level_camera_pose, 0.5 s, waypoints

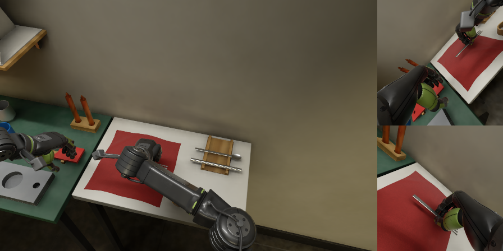R -121 762 487, 2 100 7, 14 -7 99, 5, tips 15 36 124, 21 57 126, 4 56 125, -12 53 122, -28 53 110. L -353 695 439, 0 100 -1, -48 -1 -88, 40, tips 15 -20 124, 21 -74 126, 4 -75 125, -12 -75 122, -28 -77 109. Base. Camera 1666, 3 76 65, 100 -3 0
R470691372502600507514493599005t500500500i500500500m500500500r500500500l500500500 L412674360500600499452499412040t500500500i500500500m500500500r500500500l500500500 B500500500

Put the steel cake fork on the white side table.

R465694370502600507514493599000t501507498i500495499m500499500r499498500 L412674360501600498452499412040i500501500m500499499
